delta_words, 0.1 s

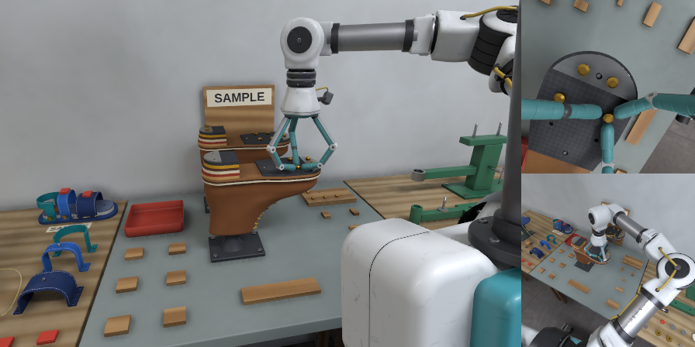R 83 294 697, 1 100 0, 11 0 -99, 16, tips 0 -15 168, 12 7 167, -13 6 168. Base. Camera 485, 0 38 93, 100 0 0

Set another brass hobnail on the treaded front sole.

R up 9 away 1 close 9t500505500i496497500m505498500 B500500500
